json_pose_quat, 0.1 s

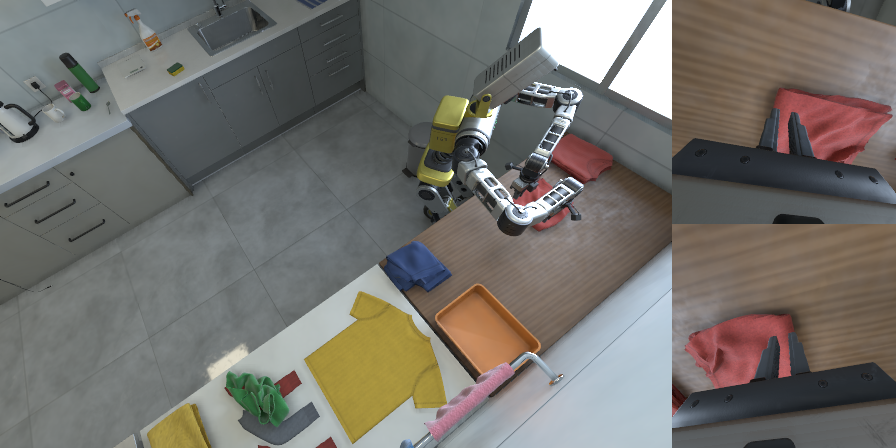R 420 -198 91, 0 0 -100, -54 -84 0, 14. L 297 -120 92, 1 -1 -100, 53 84 0, 14. Base. Camera 81 -1126 1345, -32 41 -86, 90 42 -14
{"right": {"position": [0.420, -0.198, 0.091], "rotation": [0.000, -0.959, 0.282, -0.001], "gripper": 0.014}, "left": {"position": [0.297, -0.120, 0.092], "rotation": [0.008, 0.278, 0.960, -0.002], "gripper": 0.014}, "base": [0.000, 0.000, 0.000]}

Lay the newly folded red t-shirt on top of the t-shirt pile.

{"right": {"position": [0.419, -0.200, 0.091], "rotation": [0.001, -0.959, 0.282, -0.001]}, "left": {"position": [0.297, -0.121, 0.092]}, "base": [0.000, 0.000, -0.074]}
